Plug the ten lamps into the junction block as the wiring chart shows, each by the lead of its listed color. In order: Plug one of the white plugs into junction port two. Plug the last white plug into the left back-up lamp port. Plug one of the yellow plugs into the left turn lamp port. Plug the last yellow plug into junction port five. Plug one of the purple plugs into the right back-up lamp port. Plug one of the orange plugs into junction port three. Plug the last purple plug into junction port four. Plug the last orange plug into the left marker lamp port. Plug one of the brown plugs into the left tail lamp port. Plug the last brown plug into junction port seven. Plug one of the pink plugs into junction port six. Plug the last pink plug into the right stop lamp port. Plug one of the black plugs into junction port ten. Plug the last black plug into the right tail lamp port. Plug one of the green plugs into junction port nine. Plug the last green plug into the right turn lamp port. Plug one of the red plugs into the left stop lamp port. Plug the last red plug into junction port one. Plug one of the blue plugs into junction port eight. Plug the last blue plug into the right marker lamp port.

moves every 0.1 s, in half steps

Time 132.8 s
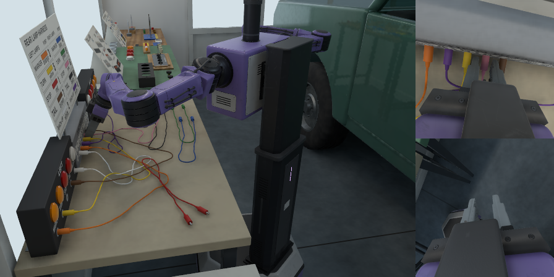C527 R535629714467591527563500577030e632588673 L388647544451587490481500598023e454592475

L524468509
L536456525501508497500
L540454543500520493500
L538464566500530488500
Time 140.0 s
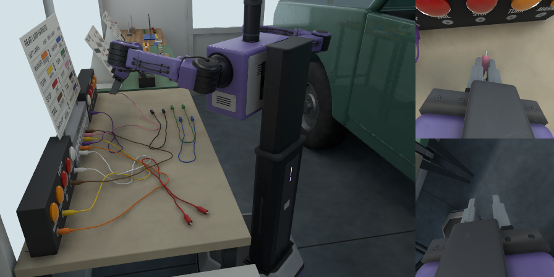C527 R535629714467591527563500577030e632588673 L389638633450587502505500600012e427574551

L440532494500456500500
L443536495500464500500e511530545
L449536493500478500500e505534532
L455532492
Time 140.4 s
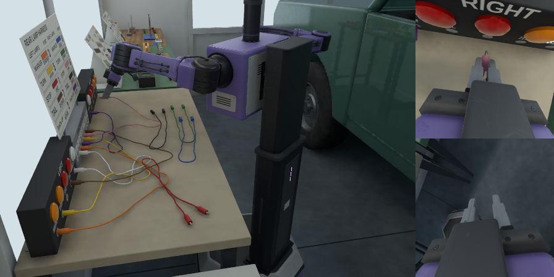C527 R535629714467591527563500577030e632588673 L380644632451587491482501598012e429578559

L467522492501496502500
L481512495
hold
hold
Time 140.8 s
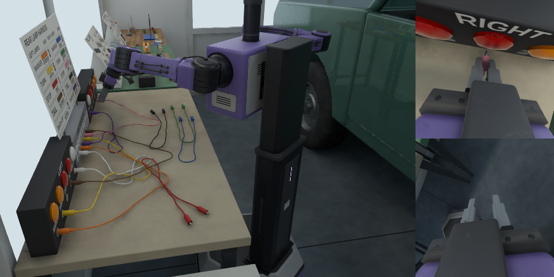C527 R535629714467591527563500577030e632588673 L375647631451587490481500598012e429580560

hold
hold
L495502499
L487502498
L479502496
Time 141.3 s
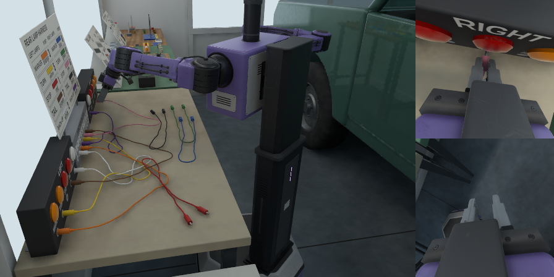C527 R535629714467591527563500577030e632588673 L374647631451587490481500598012e429581560

L474500495
L471500494
L467498492
L468500494
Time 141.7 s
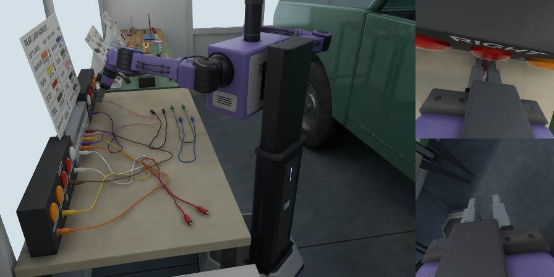C527 R536629714467590527563501577030e632588673 L372647631453588490481500598012e429582561

hold
hold
hold
hold
L492500498
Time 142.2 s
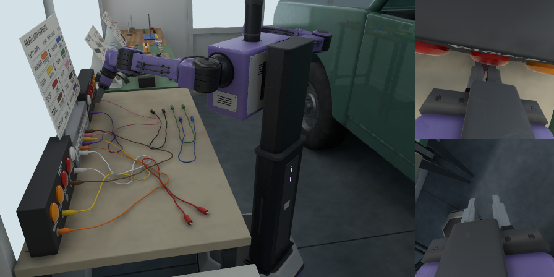C527 R536629714467590527563501577030e632588673 L371647631453588490481500598012e430582561

L500500500
L503500501
L503500501499500503511
L502500499
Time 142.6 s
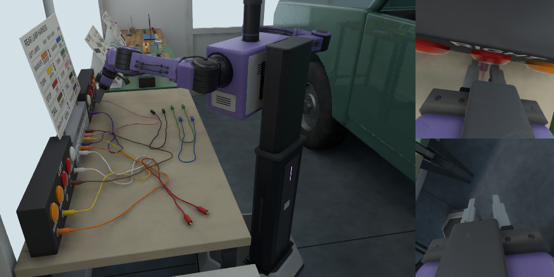C527 R535629714467591527563500577030e632588674 L371647631451587490481500598023e429581561

R503500501 L503500501
hold
hold
hold
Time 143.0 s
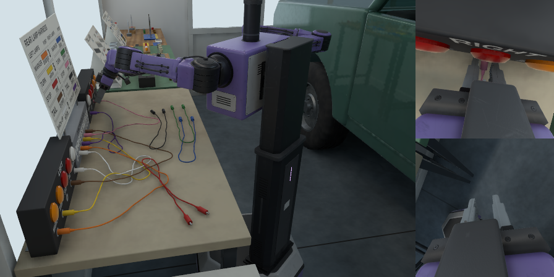C527 R535629714467591527563500577030e632588673 L371647631451587490481500598023e429581561

L511484503
R499500498 L524468502500502500500e496484486
L543456502500510500500e492472472
L558458500500520500500e489470455
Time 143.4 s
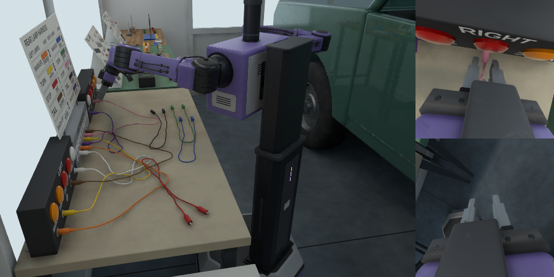C527 R535629714467591527563500577030e632588673 L376642631451587492484500599023e429579559

L572466496500532500500e486470443
L578478490500540500507e485478429
L582486485500544500500
L584492480499546498500
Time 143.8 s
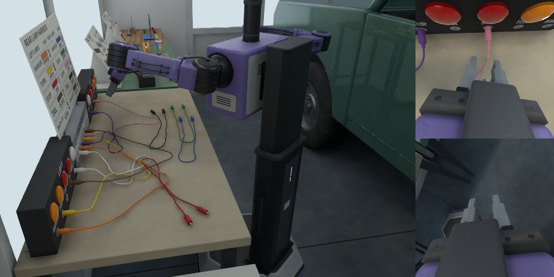C527 R535629714467591527563500577030e632588673 L389638630449586503506500600030e427574548

L584498477499548498500
L585502474499548498500
L585506474499548498500e494508429
L585508474499546498500
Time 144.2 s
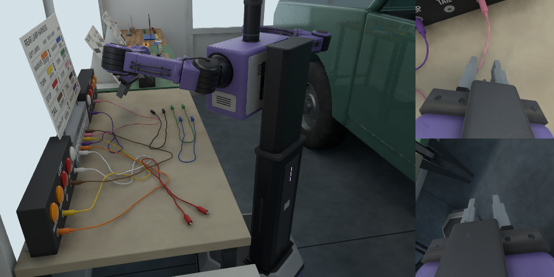C527 R535629714467591527563500577030e632588673 L403638626452586516533500594030e425573536

L584510473499546498500
L584510473500546500500
L584510473500548500500
L585512474500548500500e504520444
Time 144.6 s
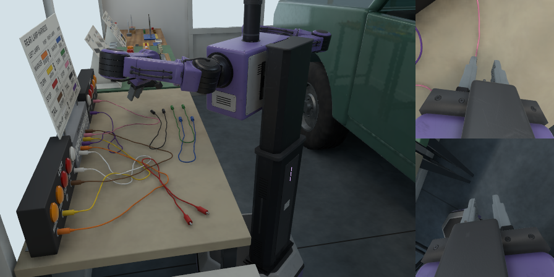C527 R535629714467591527563500577030e632588673 L417640621458586529558501582030e426575526

L584512473499548498500
L582514474499546498500
L578512474501544497500
L572514475500540500500
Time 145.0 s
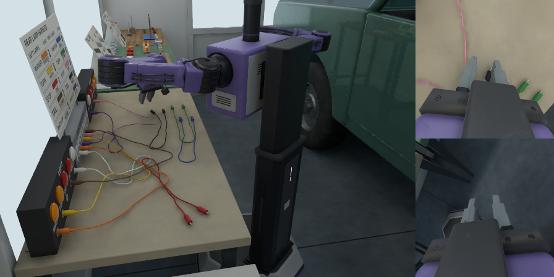C527 R535629714467591527563500577030e632588673 L431642617468587538577500564030e427578517

L558510479500532500500
L543508486500522500500
L525504492
L511502496499506498500
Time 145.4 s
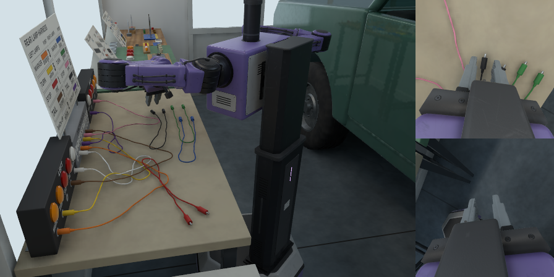C527 R535629714467591527563500577030e632588673 L438643614473586542585500553030e428579513

L503502498
hold
hold
hold
L500516500
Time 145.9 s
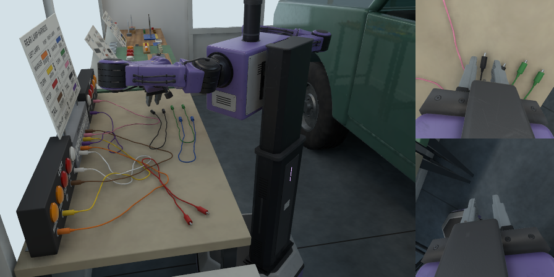C527 R535629714467591527563500577030e632588673 L438644614474587542585500553030e428579513

L498534501
L498548501500502500500
L498550501e496524505
L500542500
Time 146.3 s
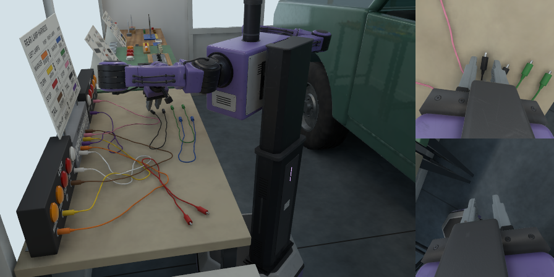C527 R535629714467591527563500577030e632588673 L438650615474587542585500552030e427581514

L500530500
L500516500
hold
hold
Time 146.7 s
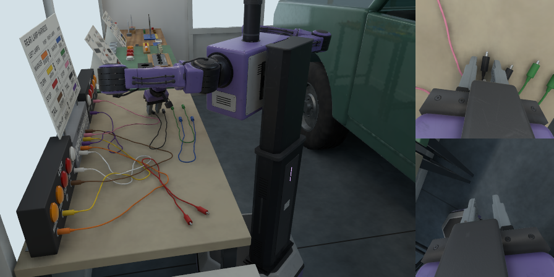C527 R535629714467591527563500577030e632588673 L438654615474587542585500552030e427583514

hold
L500500500500500500470
hold
hold
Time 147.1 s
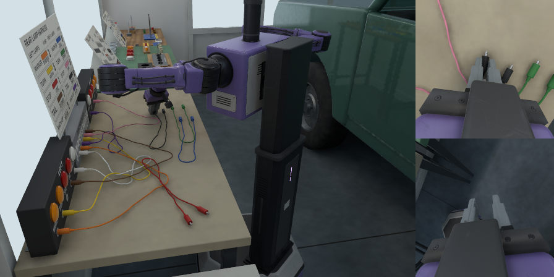C527 R535629714467591527563500577030e632588673 L438654615474587542585500552012e427583514

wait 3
L500498500
L499486498
L495474496500498500500
L487460489500488500500
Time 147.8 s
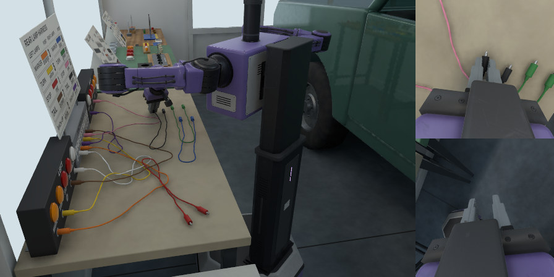C527 R535629714467591527563500577030e632588673 L437652614474587542585500552012e427583514

L477456481500478500500
L465452472500466500500
L456452466500460500500
L447456459500456500500
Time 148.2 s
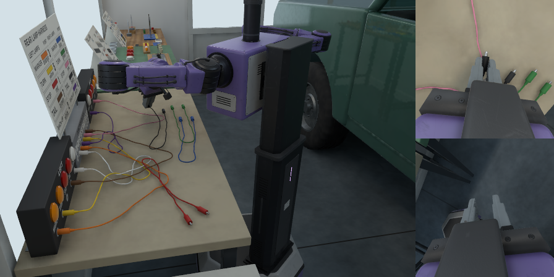C527 R535629714467591527563500577030e632588673 L431644610466587537574500568012e428580510

L443460455500454500500
L439466453500454500500e512498477
L438472451498454501500
L435478450498454501500
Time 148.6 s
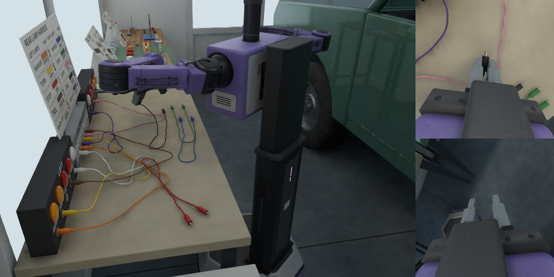C527 R535629714467591527563500577030e632588673 L421638602458587527553500585012e430578506

L435482450498454501500
L436486448500454500500
L436490448500454500500
L436498448500454500500
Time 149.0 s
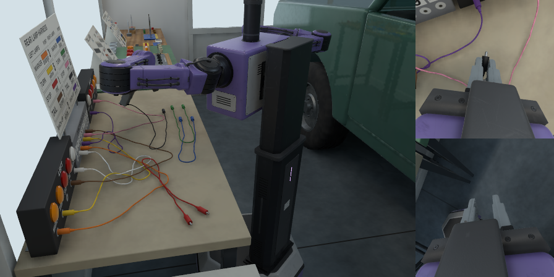C527 R535629714467591527563500577030e632588673 L410636593453587515529500596012e432578502

L437504449498454501500
L435512450498454501500
L436516452499454503500
L438526456501454502500e497508507
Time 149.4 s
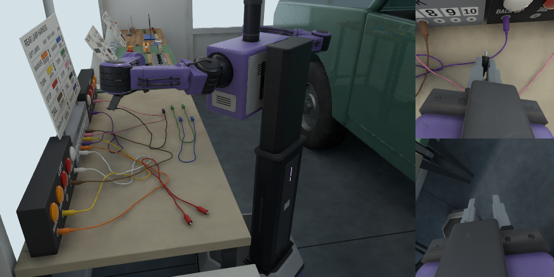C527 R535629714467591527563500577030e632588673 L399638585450587501502500600012e432578501

L440532462500456500500e493510511
L443538467500464500500
L445540475500474500500
L452536482
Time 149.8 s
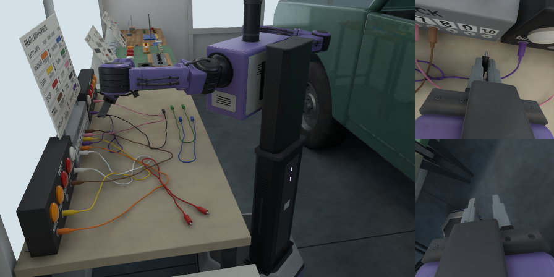C527 R535629714467591527563500577030e632588673 L390644579451587491482500598012e431579503

L462528488
L477516493
hold
L497502499
